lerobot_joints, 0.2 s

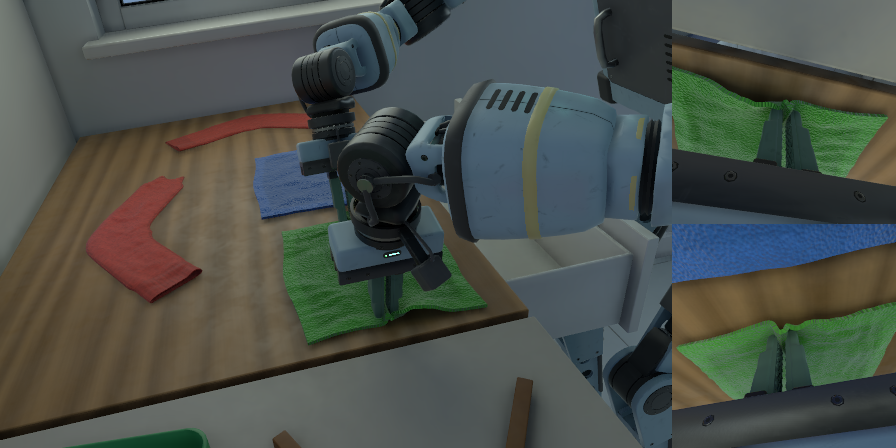R joints 75 15 -71 70 72 -71 -43, 532 -11 820, 0 37 -93, -100 -1 0, 6. L joints 74 35 -69 79 72 -77 -50, 534 199 819, 1 -21 -98, 100 1 0, 6. Torso joints 473. Base. Camera 644 681 1225, -11 -85 -51, -98 19 -10
{"right_j1.pos": 74.8, "right_j2.pos": 14.8, "right_j3.pos": -71.3, "right_j4.pos": 70.1, "right_j5.pos": 71.9, "right_j6.pos": -70.7, "right_j7.pos": -42.7, "right_grip.pos": 5, "left_j1.pos": 73.7, "left_j2.pos": 35.0, "left_j3.pos": -69.1, "left_j4.pos": 79.5, "left_j5.pos": 72.3, "left_j6.pos": -77.2, "left_j7.pos": -50.3, "left_grip.pos": 5, "t1.pos": 473.3, "forward.pos": 0.0, "left.pos": 0.0, "turn_left.pos": 0.0}

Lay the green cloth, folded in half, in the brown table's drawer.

{"right_j1.pos": 76.1, "right_j2.pos": 15.6, "right_j3.pos": -70.9, "right_j4.pos": 72.9, "right_j5.pos": 71.9, "right_j6.pos": -73.1, "right_j7.pos": -39.9, "right_grip.pos": 0, "left_j1.pos": 75.0, "left_j2.pos": 35.9, "left_j3.pos": -68.3, "left_j4.pos": 81.5, "left_j5.pos": 73.5, "left_j6.pos": -79.6, "left_j7.pos": -49.3, "left_grip.pos": 0, "t1.pos": 473.2, "forward.pos": -0.1, "left.pos": 0.0, "turn_left.pos": 0.0}
